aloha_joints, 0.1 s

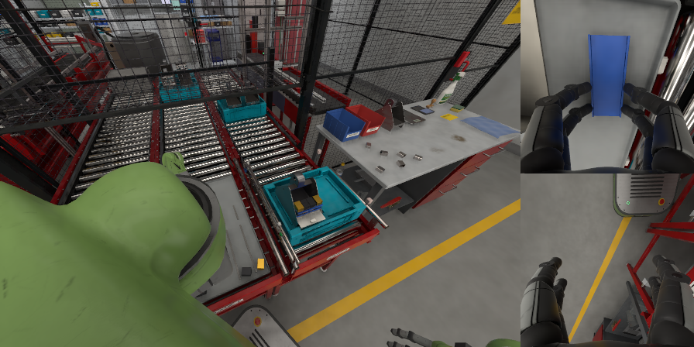R joints 19 -35 58 95 106 163 -3, 355 -291 124, 0 0 -100, 0 100 0, 126, tips 18 -74 147, 18 74 147, -18 74 147, -18 -74 147. L joints 73 51 7 19 153 92 -30, 254 755 23, 0 0 -100, 34 94 0, 44, tips 18 30 146, 18 -30 146, -18 -30 146, -18 30 146. Torso joints 757. Base. Head 43 46. Camera 91 58 805, 51 47 -72, 68 -73 0
[1.271, 0.894, 0.116, 0.335, 2.668, 1.603, -0.521, 0.35, 0.018, 0.030, 0.146, 0.018, -0.030, 0.146, -0.018, -0.030, 0.146, -0.018, 0.030, 0.146, 0.333, -0.605, 1.007, 1.655, 1.857, 2.850, -0.048, 1.00, 0.018, -0.074, 0.147, 0.018, 0.074, 0.147, -0.018, 0.074, 0.147, -0.018, -0.074, 0.147, 0.757, 0.000, 0.000, 0.000, 0.750, 0.799]

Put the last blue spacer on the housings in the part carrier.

[1.267, 0.748, 0.340, 0.386, 2.596, 1.772, -0.594, 0.23, 0.018, 0.021, 0.144, 0.018, -0.017, 0.143, -0.018, -0.016, 0.143, -0.018, 0.016, 0.143, 0.337, -0.605, 1.006, 1.655, 1.859, 2.850, -0.050, 1.00, 0.018, -0.074, 0.147, 0.018, 0.074, 0.147, -0.018, 0.074, 0.147, -0.018, -0.074, 0.147, 0.757, 0.000, 0.000, 0.000, 0.750, 0.799]
